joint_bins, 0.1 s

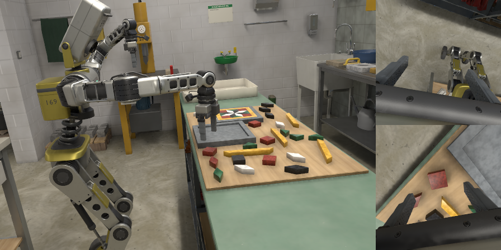R joints 98 44 -100 66 -83 88 -124, 552 -323 962, 0 0 -100, 56 83 0, 93. L joints 170 72 -129 115 -54 115 -137, 280 339 1179, 0 0 -100, 0 -100 0, 110. Torso joints 398. Base. Camera 351 -1455 1368, 10 95 -31, 99 -13 -8

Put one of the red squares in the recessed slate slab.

127 128 128 129 127 126 129 139 129 129 128 128 128 129 128 255 128 128 128 128
